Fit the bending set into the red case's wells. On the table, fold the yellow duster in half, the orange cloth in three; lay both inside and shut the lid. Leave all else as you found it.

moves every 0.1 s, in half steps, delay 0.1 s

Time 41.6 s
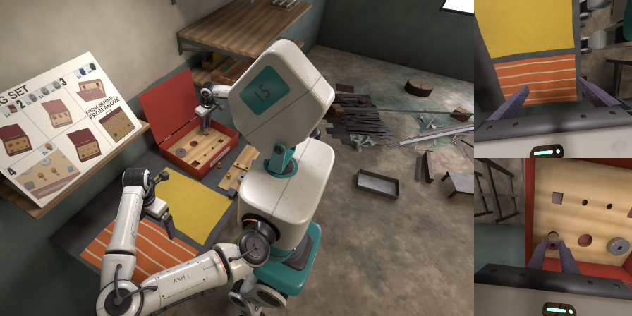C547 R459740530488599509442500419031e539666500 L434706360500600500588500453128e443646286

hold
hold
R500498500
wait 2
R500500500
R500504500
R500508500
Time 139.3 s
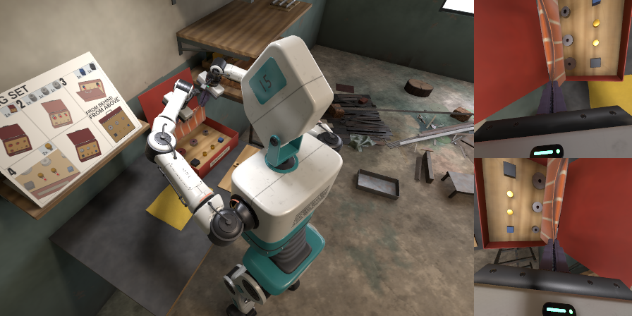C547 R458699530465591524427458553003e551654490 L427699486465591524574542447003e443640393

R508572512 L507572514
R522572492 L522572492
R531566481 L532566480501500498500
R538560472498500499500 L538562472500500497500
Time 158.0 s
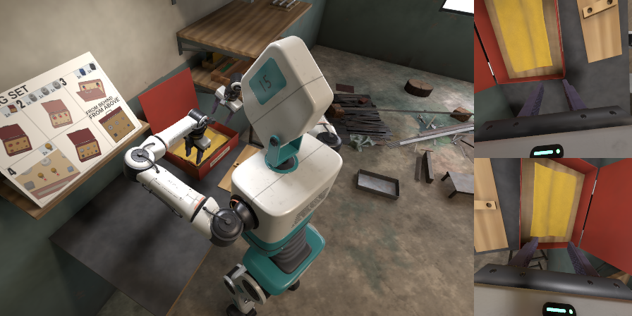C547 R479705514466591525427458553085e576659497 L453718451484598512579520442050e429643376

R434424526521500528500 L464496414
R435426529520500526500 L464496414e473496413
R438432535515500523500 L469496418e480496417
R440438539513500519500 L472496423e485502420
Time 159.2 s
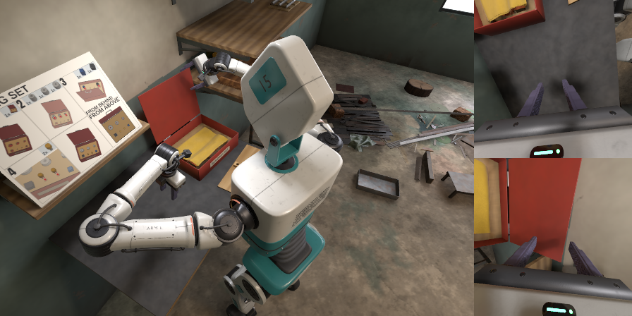C547 R441665536434558548453419534085e555650491 L435715402484598512579520442050e419648323

R499498502
R499500502
L500500500
hold
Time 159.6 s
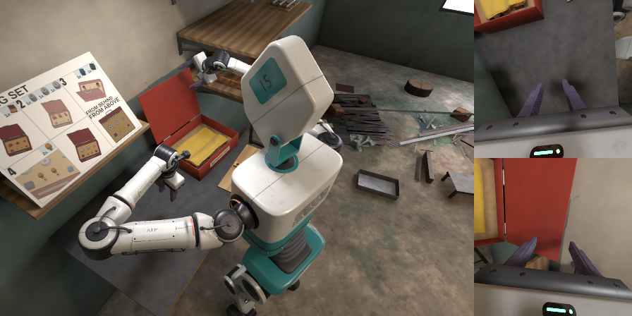C547 R440664536434558548453418534085e555650491 L434715401484598512579520442050e419647323

R500500500
hold
R499502502
R487512510
R472524518
R461534525
R459538528500500500497
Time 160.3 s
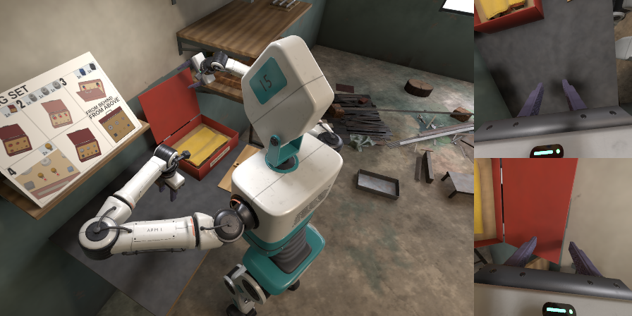C547 R437667538434558548453418534085e552651490 L434715401484598512579520442050e419647323

R464536525
R475530518
R499518502500500500490
R523508485498500499468
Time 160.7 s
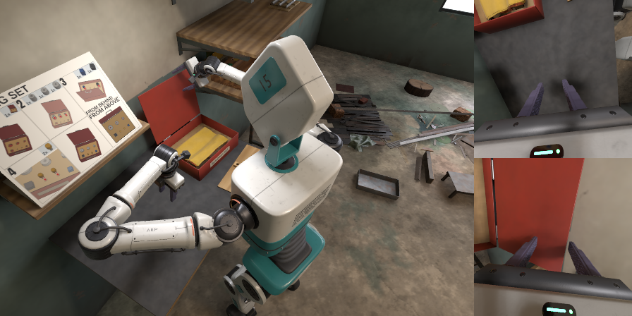C547 R430675543434558547453419534074e543654485 L434715401484598512579520442050e419647323

R541500472497502495500
R552514465492502488480
R559508460489500485500
R569512453487500484490
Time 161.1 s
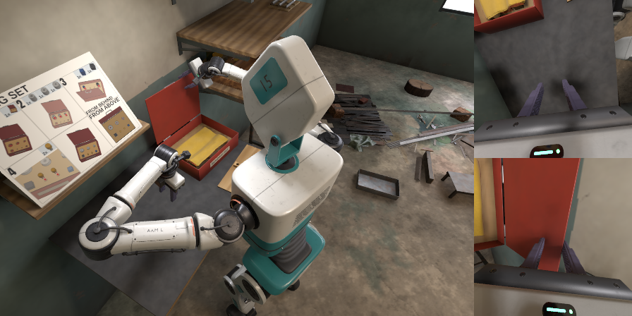C547 R439672537436562546450421536037e553652490 L435715401484598512579520442050e419647323

R577516447487500481492
R584520442485500480500 L500500500
R583530439485500480505
R583542439487500481515
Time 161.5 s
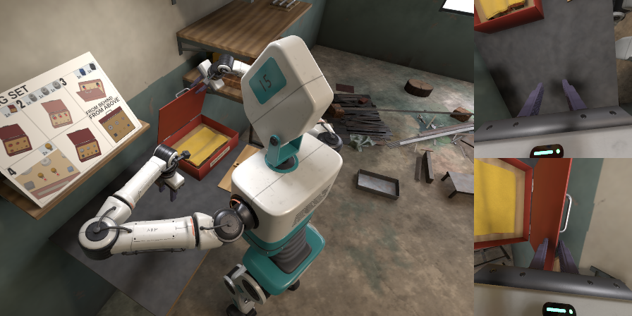C547 R456676525446574539440433543027e565651494 L434715401484598512579520442050e419648323

R580554444489500485500
R573566449492500491500
R565576455495500493500
R557582459497500497508
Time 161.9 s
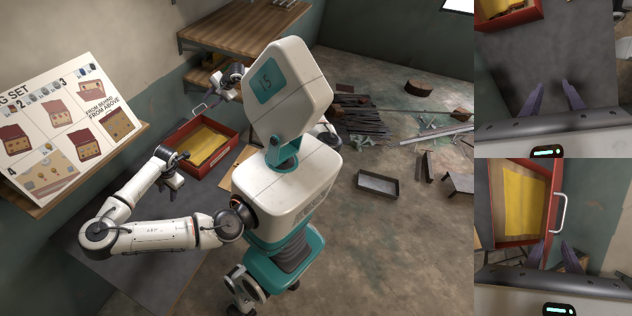C547 R470687514452581535435441547042e574655496 L434715401484598512579520442050e419648323

R549588465
R543592470498500499500e544534500
R533590475e533530498
R526584480e528532497
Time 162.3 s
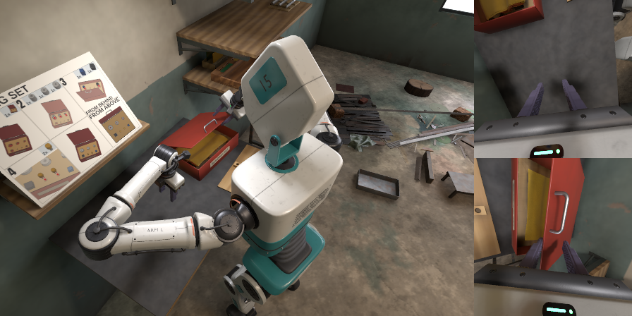C547 R481706506453582534434442548051e586663497 L435715401484598512579520442050e419648323

R521572484e525528497
R519562487
R515546489
R513532490
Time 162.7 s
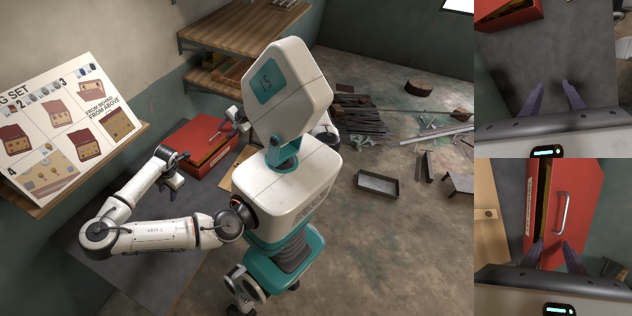C547 R487724502453582534434443548051e592670496 L434715401484598512579520442050e419648323

R511520493
R508510494
R504504495
R503502497
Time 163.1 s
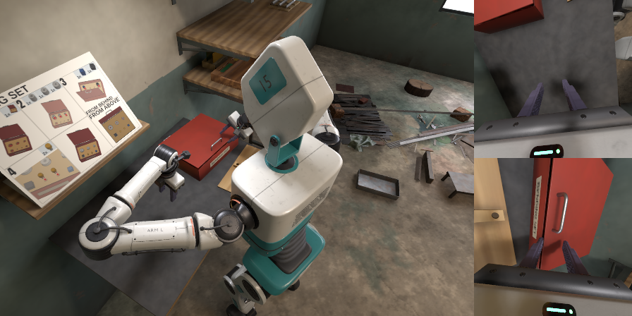C547 R489728501453582534434443548051e593672496 L434715401484598512579520442050e419648323

R501502498
hold
R500500500
R501500498
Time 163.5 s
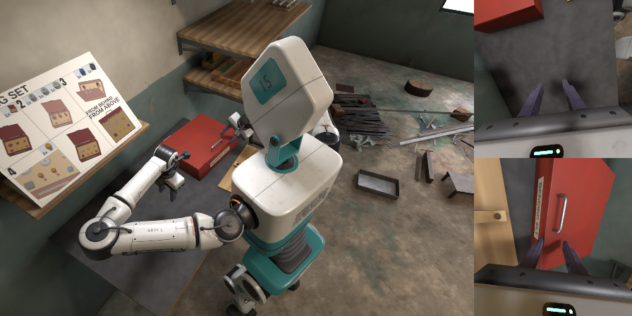C547 R489729500454582533433443548051e593672496 L434715401484598512579520442050e419648323

hold
R503500500
R503500500
hold
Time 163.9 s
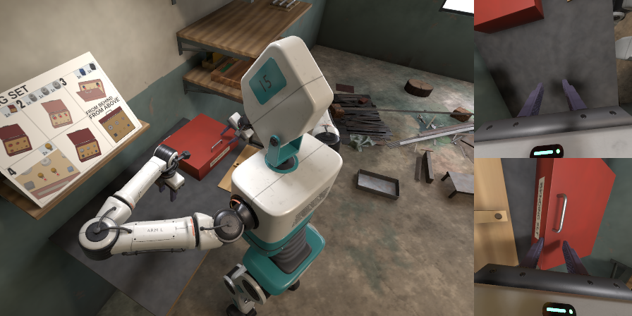C547 R490729500453582533434443548050e594672496 L434715401484598512579520442050e419648323

R503502497
R507502495
R519494487
R531484478
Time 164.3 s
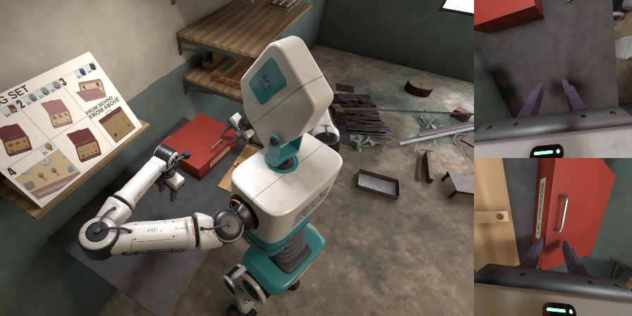C547 R492729499453582533434443548050e596672496 L434715401484598512579520442050e419648323

R534464474
R536446475
R531432478
R525426482
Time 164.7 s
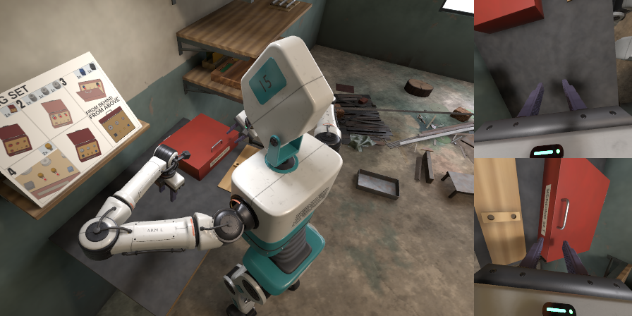C547 R499718493453582534434442548050e602667495 L434715401484598512579520442050e419648323

R520436485
R516454490
R509476495
R501492498
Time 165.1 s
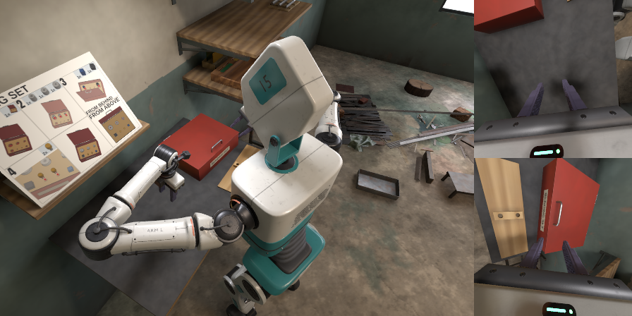C547 R502707491453582534434442548050e603664495 L434715401484598512579520442050e419648323

hold
hold
hold
hold
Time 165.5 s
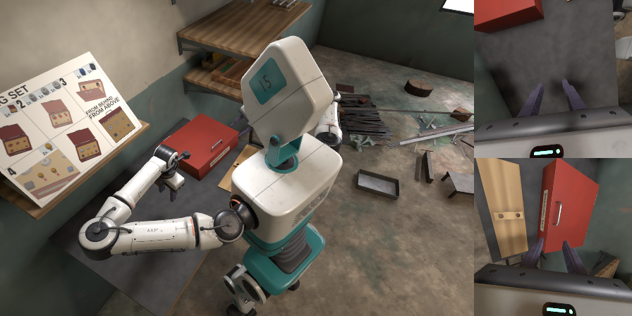C547 R502707491453582533434443548050e603663495 L434715401484598512579520442050e419648323

hold
hold
hold
hold
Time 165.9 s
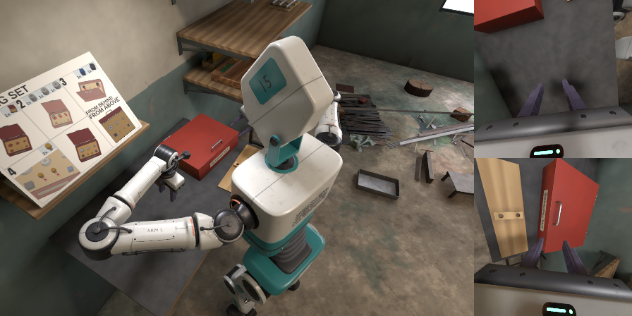C547 R502707491453582533434443548050e603663495 L434715401484598512579520442050e419648323

hold
hold
hold
hold
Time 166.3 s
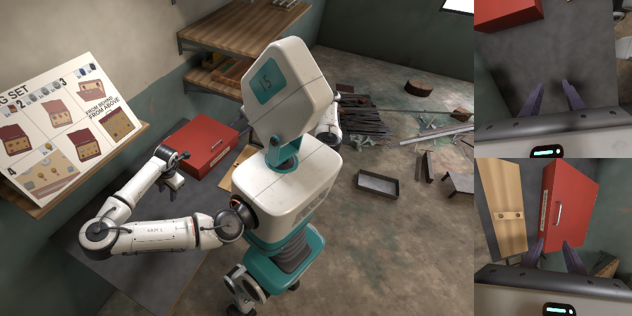C547 R502707491453582533434443548050e603663495 L434715401484598512579520442050e419648323

done
